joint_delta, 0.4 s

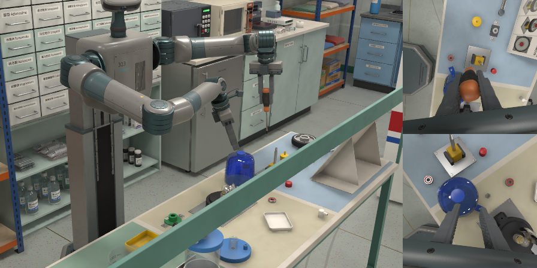R joints 80 5 -86 104 -115 83 52, 541 162 183, 24 25 -94, 73 -69 0, 40. L joints 91 62 -74 114 -88 103 163, 548 368 318, 10 2 -100, 93 35 10, 29. Torso joints 735. Base. Camera 1623 -1442 1020, -57 73 -38, 78 63 3

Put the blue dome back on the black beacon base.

R499468496478504483452500 L500499500500500500501490 B500500500
